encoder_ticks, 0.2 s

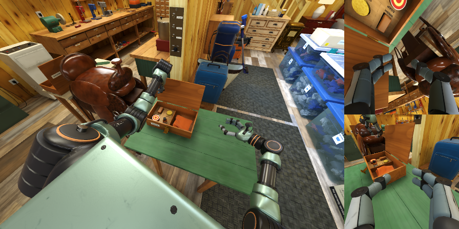R joints 23 -4 70 69 -71 10, 621 9 196, 33 91 -26, 94 -34 -1, 46, tips 0 -32 145, 12 30 146, -12 31 147. L joints 40 24 74 -8 -106 -58, 588 519 236, 4 45 -89, -76 60 27, 40, tips 0 29 146, 12 -29 147, -12 -28 147. Torso joints 749. Base. Camera 118 45 756, 53 36 -77, 57 -82 0
2315,2001,2848,2831,1243,2162,46,0,-32,145,12,30,146,-12,31,147,2499,2316,2888,1959,838,1386,40,0,29,146,12,-29,147,-12,-28,147,749,0,0,2048

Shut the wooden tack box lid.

2315,2001,2848,2832,1243,2162,46,0,-33,145,12,31,147,-12,31,147,2589,2278,2850,1898,805,1578,40,0,30,146,12,-29,147,-12,-28,147,749,0,0,2048
